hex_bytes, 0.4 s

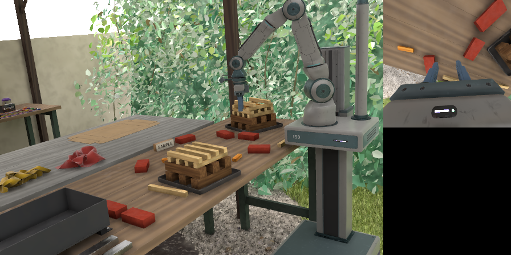R 212 385 1896, 0 100 0, 20 0 98, 44. Base. Camera 585, -2 24 97, 100 9 0

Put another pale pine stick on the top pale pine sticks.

68FA718AE816804BB399F800800800
